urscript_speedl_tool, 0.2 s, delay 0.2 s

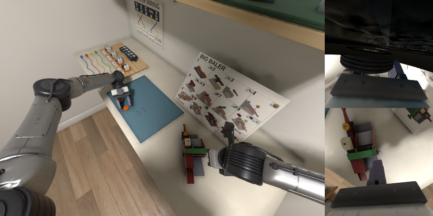R 196 472 123, 0 94 34, 100 0 0, 0. L -218 565 428, 33 50 -80, 93 0 38, 46. Base. Head 34 54. Camera 599, 0 81 59, 100 0 0

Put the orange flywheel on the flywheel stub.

speedl(in_tool([0.000, 0.000, 0.000, 0.00, 0.00, 0.00]), a=5) # right
rq_move(255) # right
speedl(in_tool([0.001, 0.002, 0.000, 0.03, 0.01, 0.02]), a=5) # left
rq_move(129) # left
set_base([0.000, 0.000, 0.00])
set_head([0.00, 0.00])
